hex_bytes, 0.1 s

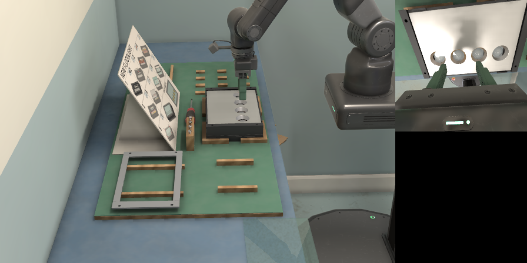R 115 805 1697, 0 100 0, 1 0 100, 60. Base. Camera 932, -1 49 87, 100 3 0

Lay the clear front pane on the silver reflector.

84182C8068008008007557C582B800
